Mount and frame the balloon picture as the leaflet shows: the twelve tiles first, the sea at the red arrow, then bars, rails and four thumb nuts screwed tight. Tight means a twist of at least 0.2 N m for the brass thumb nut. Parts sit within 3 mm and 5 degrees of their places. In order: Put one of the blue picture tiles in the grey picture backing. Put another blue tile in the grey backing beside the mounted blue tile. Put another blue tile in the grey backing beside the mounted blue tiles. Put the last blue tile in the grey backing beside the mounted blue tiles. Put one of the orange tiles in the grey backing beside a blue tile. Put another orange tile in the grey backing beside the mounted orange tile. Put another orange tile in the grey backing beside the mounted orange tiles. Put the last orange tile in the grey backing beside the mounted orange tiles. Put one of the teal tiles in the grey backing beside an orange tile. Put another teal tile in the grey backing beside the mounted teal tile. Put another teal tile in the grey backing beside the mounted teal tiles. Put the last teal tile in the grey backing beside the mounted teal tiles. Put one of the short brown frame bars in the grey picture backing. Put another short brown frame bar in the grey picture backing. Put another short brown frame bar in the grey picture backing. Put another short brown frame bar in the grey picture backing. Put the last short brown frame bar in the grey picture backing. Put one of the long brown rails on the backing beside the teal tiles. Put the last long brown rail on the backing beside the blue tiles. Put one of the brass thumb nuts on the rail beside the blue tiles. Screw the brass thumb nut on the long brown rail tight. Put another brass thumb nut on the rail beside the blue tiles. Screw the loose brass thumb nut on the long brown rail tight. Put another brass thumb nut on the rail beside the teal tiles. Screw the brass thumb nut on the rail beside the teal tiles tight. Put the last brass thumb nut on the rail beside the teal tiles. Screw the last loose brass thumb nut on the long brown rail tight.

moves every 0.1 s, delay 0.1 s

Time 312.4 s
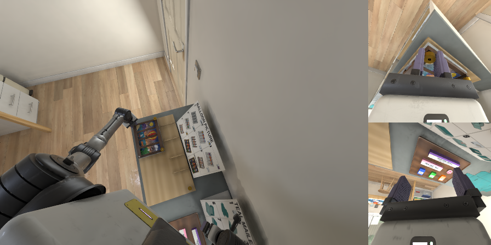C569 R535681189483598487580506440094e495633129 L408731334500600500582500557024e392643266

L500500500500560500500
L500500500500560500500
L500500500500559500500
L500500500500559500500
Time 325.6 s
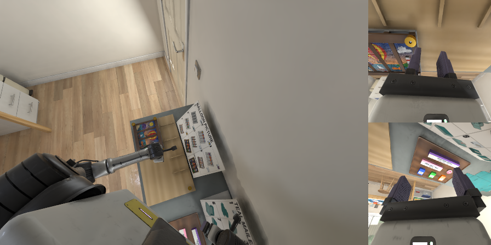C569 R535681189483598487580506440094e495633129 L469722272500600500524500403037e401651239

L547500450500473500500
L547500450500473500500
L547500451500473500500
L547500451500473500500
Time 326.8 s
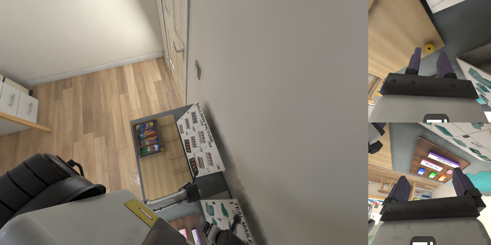C569 R535681189483598487580506440094e495633129 L512731229499600500589500454037e440653210

hold
hold
L500505501
L500511501
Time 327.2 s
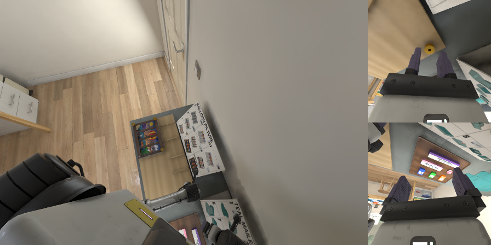C569 R535681188483598487580506440094e495633129 L512732229500600500589500454037e440653210

L500515500
L499516500
L499514500
L500510501
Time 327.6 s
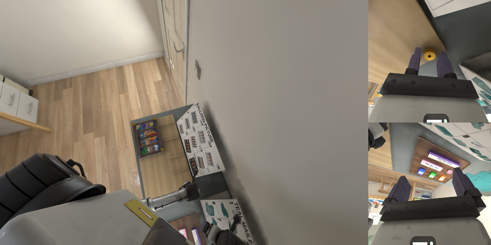C569 R535681188483598487580506440094e495633129 L512738229500600500589500454037e442653212

L500505500
hold
hold
L500500500
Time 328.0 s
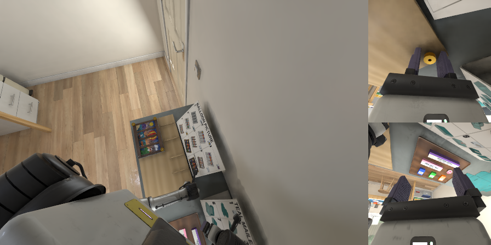C569 R535681189483598487580506440094e495633129 L512739229500600500589500454037e443654213

L500500500500500500463
hold
L500500500
hold
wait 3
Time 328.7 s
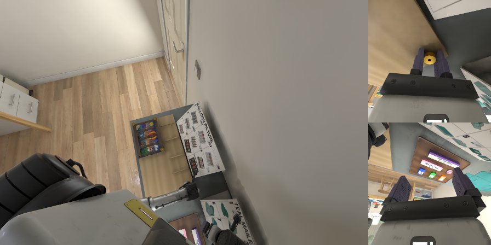C569 R535681188483598487580506440094e495633129 L512739229500600500589500454025e443654213

hold
L500498500
L500488500
L498477501500498500500
L487468507500490500500
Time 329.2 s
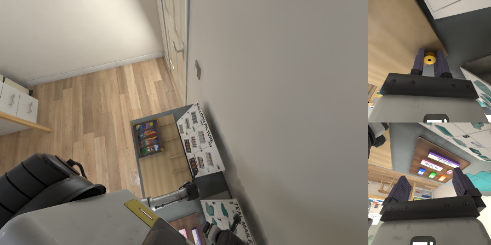C569 R535681189483598487580506440094e495633129 L512736229500600500589500454025e441653211

L473467515501481500500
L457477524501471500500
L448490530500464500500
L444498533500461500500e474490485
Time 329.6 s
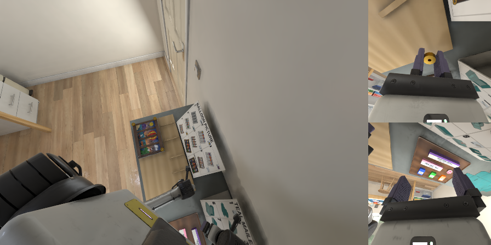C569 R535681188483598487580506440094e495633129 L500725236500600500599500483025e429649202

L444500533500460501500e478490486
L444500532500460501500e484490487
L444500532500460500500e489491487
L444500532501461500500e493493489
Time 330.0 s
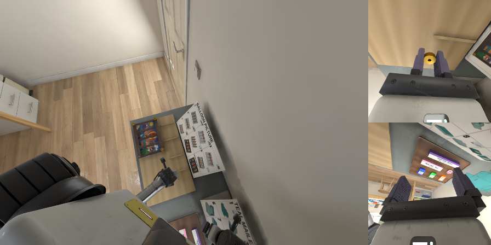C569 R535681188483598487580506440094e495633129 L477725249500600499592500539025e422645197

L444501532501461501500e497495493
L445500532500460501500e500498497
L445500532500460500500e502501501
L445500532500461500500e503504505
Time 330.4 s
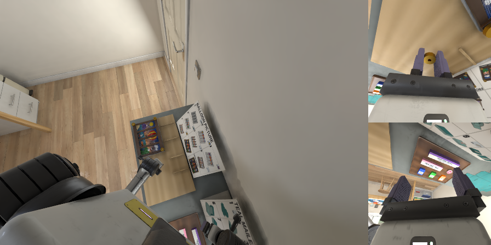C569 R535681188483598487580506440094e495633129 L453725262500600500556500583025e421644195

L446500531500462501500e504506509
L452501528500466501500
L460502523500471501500
L473506515500480500500
